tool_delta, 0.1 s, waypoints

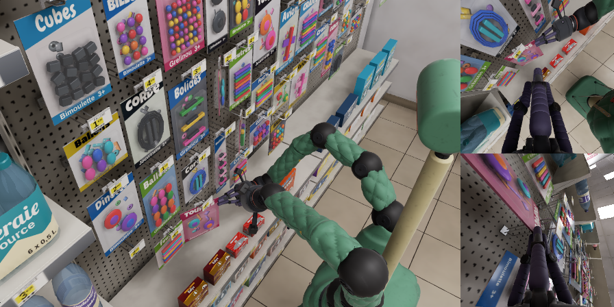R -44 1239 1036, -86 -9 -51, 51 1 -86, 7. L 41 1037 867, -31 76 56, 87 0 49, 24. Camera 1557, 0 69 73, 100 0 0

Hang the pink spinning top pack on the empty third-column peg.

R501500499500499500517 L500500500500501501501
